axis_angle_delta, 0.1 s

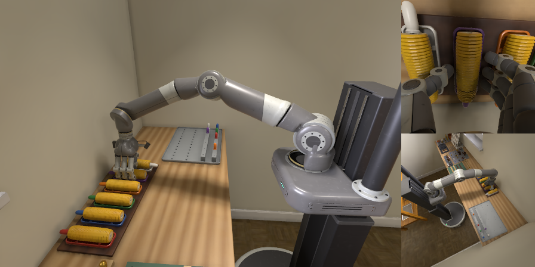R 773 -153 50, 0 5 -100, 7 100 5, 54, tips 0 -40 176, 30 38 179, 0 37 178, -30 37 178. Base. Camera 413 692 660, 4 -90 -43, -100 -4 1

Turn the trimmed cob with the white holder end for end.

position: 0.0 0.0 1.5; gripper: 5.5; thumb: 0.0 0.0 0.0; index: 0.0 0.0 0.0; middle: 0.0 0.0 0.0; ring: 0.0 0.0 0.0
base: 0.0 0.0 0.0
